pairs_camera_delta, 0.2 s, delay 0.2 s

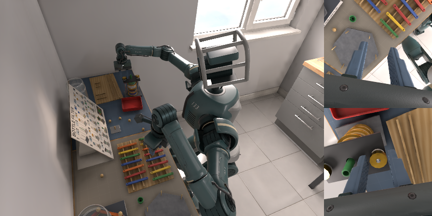R -263 -216 1391, -2 73 68, -97 16 -19, 31. L -24 154 763, -15 64 76, 63 -53 57, 32. Base. Camera 979, 2 -72 -69

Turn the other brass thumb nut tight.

R: position x=+0 y=+0 z=+0 rotation rx=+0.8 ry=-38.4 rz=-36.3 | L: position x=+0 y=+0 z=+0
